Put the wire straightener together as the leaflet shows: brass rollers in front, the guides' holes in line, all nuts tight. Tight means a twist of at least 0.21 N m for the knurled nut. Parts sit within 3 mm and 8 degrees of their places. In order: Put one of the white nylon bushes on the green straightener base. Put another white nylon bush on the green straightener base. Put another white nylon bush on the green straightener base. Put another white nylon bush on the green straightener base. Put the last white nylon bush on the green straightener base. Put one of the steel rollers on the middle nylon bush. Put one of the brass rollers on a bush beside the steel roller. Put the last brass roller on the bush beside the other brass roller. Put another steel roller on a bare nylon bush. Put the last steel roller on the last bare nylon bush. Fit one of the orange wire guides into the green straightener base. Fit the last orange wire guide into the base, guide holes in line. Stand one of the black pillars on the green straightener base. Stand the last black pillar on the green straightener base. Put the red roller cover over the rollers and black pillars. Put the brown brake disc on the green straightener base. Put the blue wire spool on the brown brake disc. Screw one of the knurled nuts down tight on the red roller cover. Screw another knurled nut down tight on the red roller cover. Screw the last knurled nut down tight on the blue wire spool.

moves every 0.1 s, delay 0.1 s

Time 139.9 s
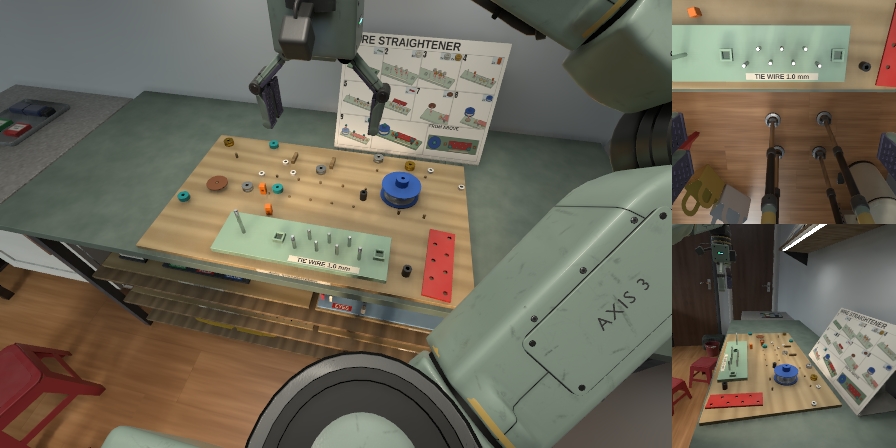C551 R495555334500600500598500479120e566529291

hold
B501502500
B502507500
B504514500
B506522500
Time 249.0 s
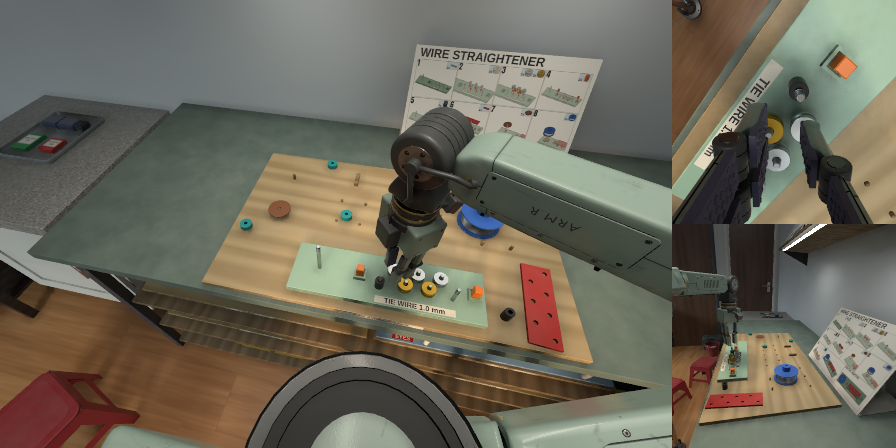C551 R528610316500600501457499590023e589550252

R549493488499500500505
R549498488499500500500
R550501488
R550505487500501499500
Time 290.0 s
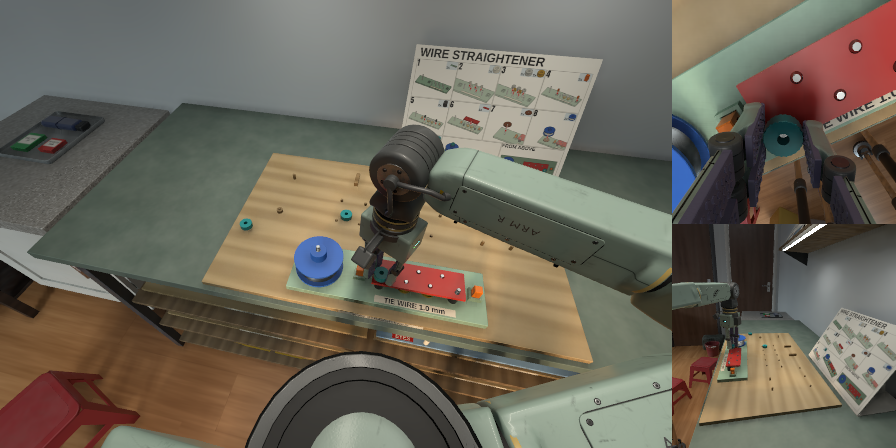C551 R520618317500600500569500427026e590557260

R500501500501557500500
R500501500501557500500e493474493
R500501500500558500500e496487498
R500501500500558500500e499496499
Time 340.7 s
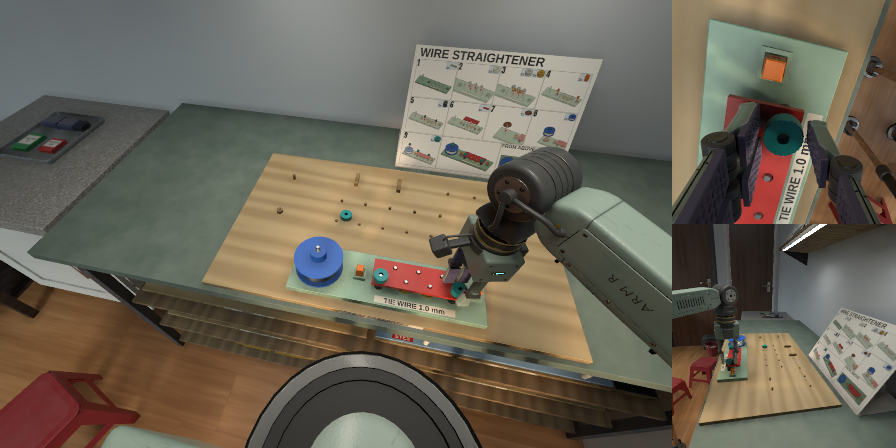C551 R554619310500600500511500401033e591569228

R501500500500439500500e499495499
R501500500500439500500
R500500500500448500491
R500500501500490500500
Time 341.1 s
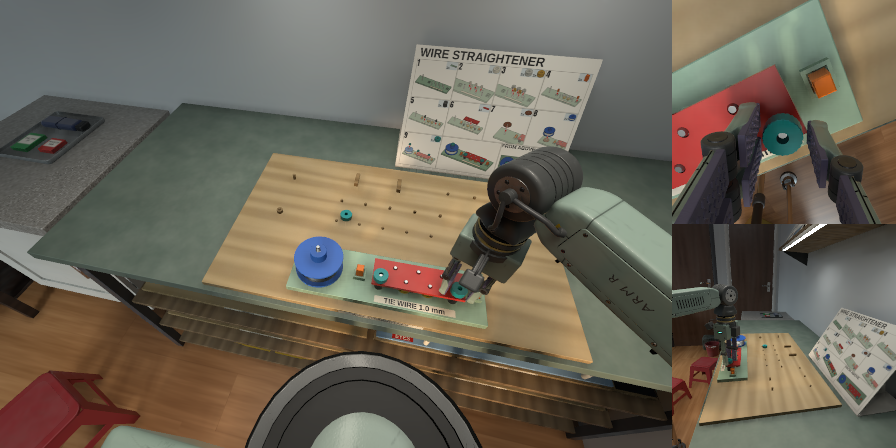C551 R555619310500600500585500448033e591570228

R500500500500533500500
R500500499500557500500
R499500499500561500500
R499500500500562500500
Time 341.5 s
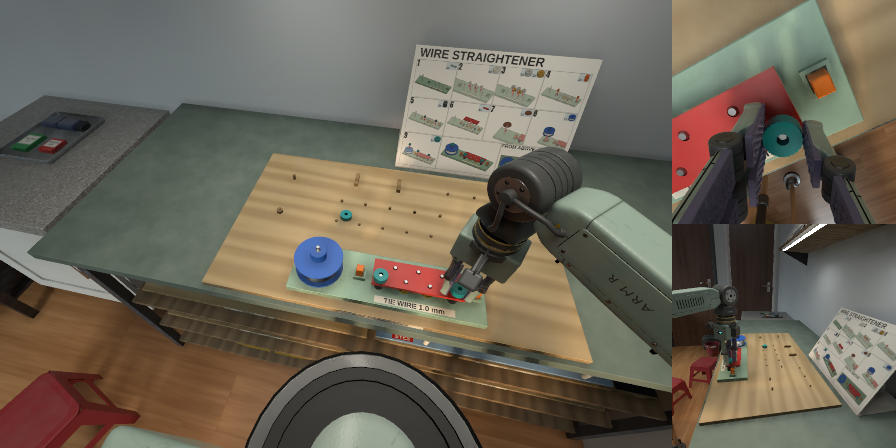C551 R555619310500600500570500428026e591568228

R499500500500561500497
R499500500500561500500
R499500500500560500500
R499500500500561500500
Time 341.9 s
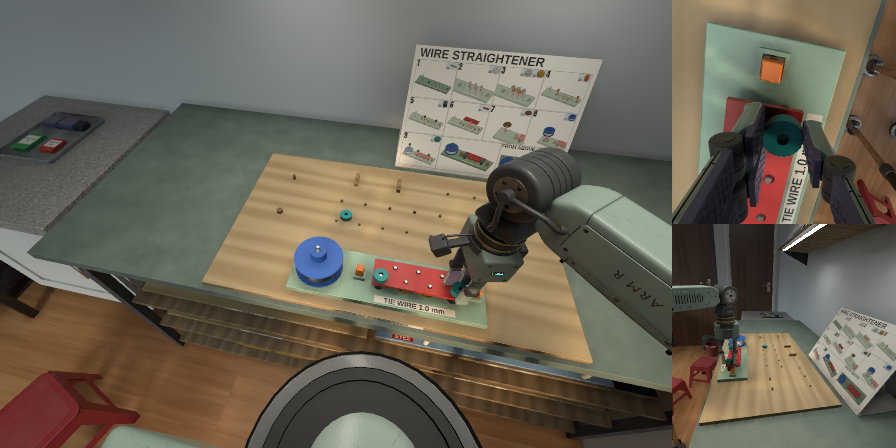C551 R554619310500600500487500401026e590561227

R499500500500561500500
R500500500500561500500
R500500500500560500500
R500500500500560500500
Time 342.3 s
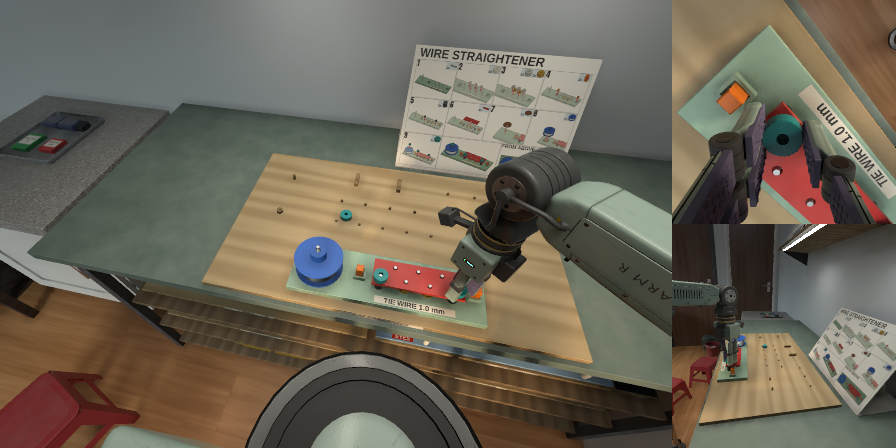C551 R554619310500600500414500449026e588552226

R500500500500562500500e498494499
R500500500500561500500
R500500500500562500500e500501500
R500500500500560500500e501503500
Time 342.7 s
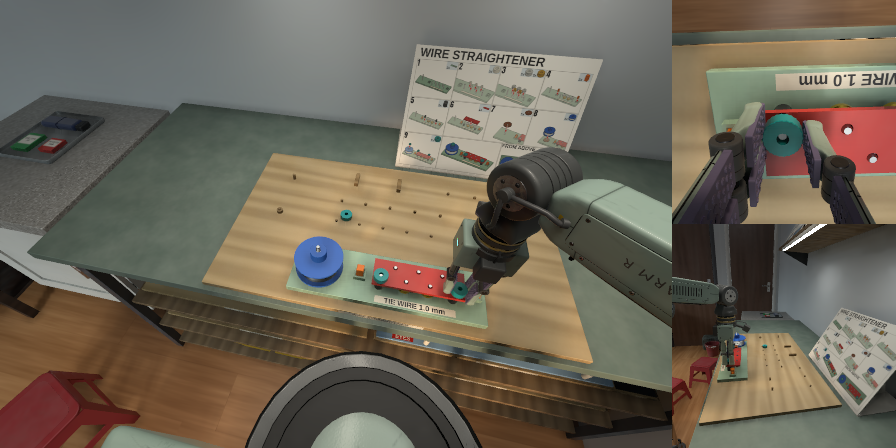C551 R554619310500600500407500536026e586547226

R500500500500561500500e500500500
R500500500500561500500e500501502
R500500499500561500500e498497501
R500500499500560500500e501504500
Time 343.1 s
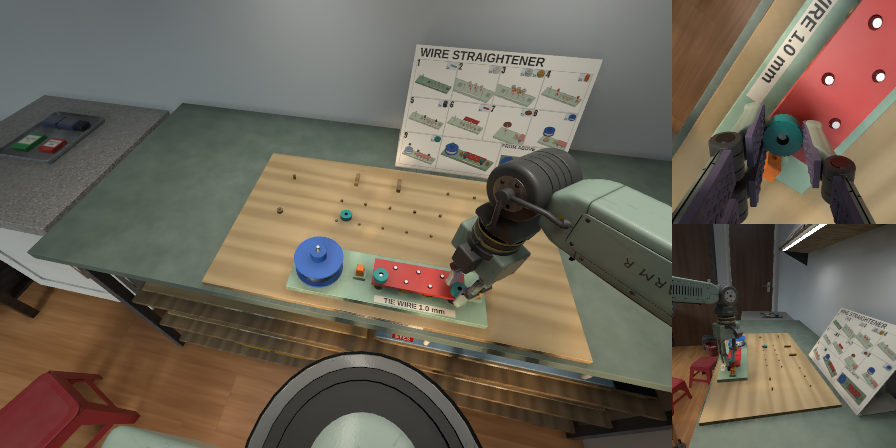C551 R554619310500600500469500595026e586548226

R500500499499562500500
R500500499499561500500e496488501
R500500499500558500500
R500500499500535500500
